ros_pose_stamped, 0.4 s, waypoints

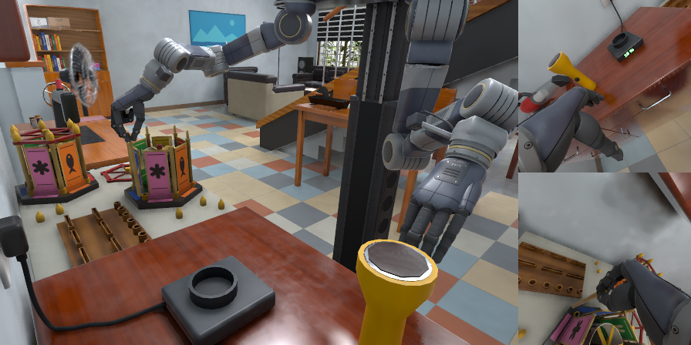R 583 -297 960, 5 -2 -100, 94 -34 6, 0, tips 15 40 124, 24 53 126, 6 55 125, -10 41 62, -21 39 57. L 350 379 893, 0 0 -100, -100 0 0, 96, tips 15 12 123, 21 -106 124, 4 -106 125, -13 -107 122, -28 -104 102. Base. Camera 829 547 1181, -59 -72 -37, -78 63 1
right_pose: {position: {x: 0.5835, y: -0.2966, z: 0.9599}, orientation: {x: 0.817, y: 0.576, z: 0.016, w: 0.025}}
right_gripper: {position: 0.0000}
right_thumb: {thumb_x: 0.0152, thumb_y: 0.0401, thumb_z: 0.1240}
right_index: {index_x: 0.0239, index_y: 0.0533, index_z: 0.1257}
right_middle: {middle_x: 0.0063, middle_y: 0.0546, middle_z: 0.1254}
right_ring: {ring_x: -0.0099, ring_y: 0.0411, ring_z: 0.0624}
right_little: {little_x: -0.0213, little_y: 0.0395, little_z: 0.0566}
left_pose: {position: {x: 0.3502, y: 0.3790, z: 0.8933}, orientation: {x: 0.707, y: -0.707, z: -0.001, w: 0.001}}
left_gripper: {position: 0.0960}
left_thumb: {thumb_x: 0.0151, thumb_y: 0.0120, thumb_z: 0.1231}
left_index: {index_x: 0.0211, index_y: -0.1057, index_z: 0.1242}
left_middle: {middle_x: 0.0040, middle_y: -0.1062, middle_z: 0.1253}
left_ring: {ring_x: -0.0125, ring_y: -0.1069, ring_z: 0.1215}
left_little: {little_x: -0.0281, little_y: -0.1044, little_z: 0.1022}
base: {forward: 0.0000, left: 0.0000, turn_left: 0.000}

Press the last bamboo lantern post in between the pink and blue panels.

right_pose: {position: {x: 0.5606, y: -0.3090, z: 0.9579}, orientation: {x: 0.817, y: 0.575, z: 0.021, w: 0.039}}
right_thumb: {thumb_x: 0.0152, thumb_y: 0.0429, thumb_z: 0.1231}
right_index: {index_x: 0.0230, index_y: 0.0514, index_z: 0.1249}
right_middle: {middle_x: 0.0062, middle_y: 0.0532, middle_z: 0.1248}
right_ring: {ring_x: -0.0100, ring_y: 0.0413, ring_z: 0.0623}
right_little: {little_x: -0.0211, little_y: 0.0394, little_z: 0.0571}
left_pose: {position: {x: 0.3508, y: 0.3790, z: 0.8933}, orientation: {x: 0.707, y: -0.707, z: -0.001, w: 0.000}}
base: {forward: -0.0001, left: -0.0005, turn_left: 0.000}
